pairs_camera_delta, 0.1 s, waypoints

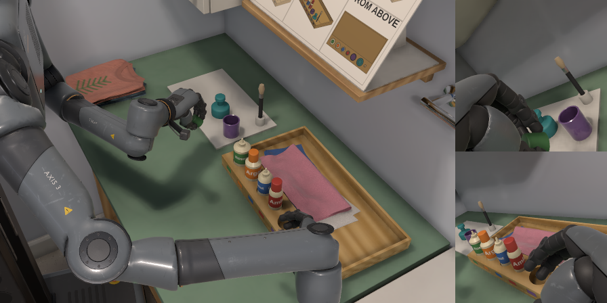R 100 163 1058, -58 8 81, 68 -51 53, 53, tips 17 12 124, 27 81 125, 6 81 125, -13 40 67. L -79 -84 1335, 23 40 89, -42 86 -28, 16, tips 17 -28 124, 25 -59 125, 6 -61 125, -14 -42 56. Camera 991, -1 -72 -69

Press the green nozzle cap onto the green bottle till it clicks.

R: position x=+0 y=+0 z=+0 rotation rx=-0.2 ry=+0.3 rz=-0.5 grip=-1 thumb thumb_x=-1 thumb_y=+0 thumb_z=+0 index index_x=+0 index_y=+0 index_z=+0 middle middle_x=+0 middle_y=+0 middle_z=+0 ring ring_x=+0 ring_y=+0 ring_z=-1 | L: position x=+12 y=+3 z=-15 rotation rx=+2.3 ry=-0.8 rz=+7.4 grip=-14 thumb thumb_x=+2 thumb_y=-19 thumb_z=-6 index index_x=-1 index_y=+10 index_z=-3 middle middle_x=+0 middle_y=+8 middle_z=-3 ring ring_x=+0 ring_y=+0 ring_z=+0
